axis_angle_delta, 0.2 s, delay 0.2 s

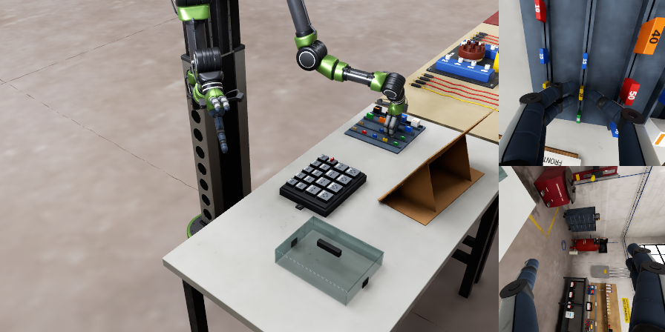R 504 -468 1259, 85 -49 -17, 15 -8 99, 126, tips 0 -75 146, 12 74 147, -12 74 147. L 511 407 853, 2 -10 -99, -11 99 -10, 16, tips 0 17 145, 12 -16 146, -12 -16 147. Base. Camera 1425 -1189 1966, -61 54 -58, 68 73 -4

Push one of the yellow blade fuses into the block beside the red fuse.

right position: 0.0 0.0 0.0; rotation: 0.30 0.96 0.01 0.1; thumb: 0.0 0.0 0.0; index: 0.0 0.0 0.0; middle: 0.0 0.0 0.0
left position: -0.1 0.0 -0.1; gripper: 0.5; thumb: 0.0 -0.6 0.0; index: 0.0 0.6 0.1; middle: 0.0 0.4 0.0
base: 0.0 0.0 0.0
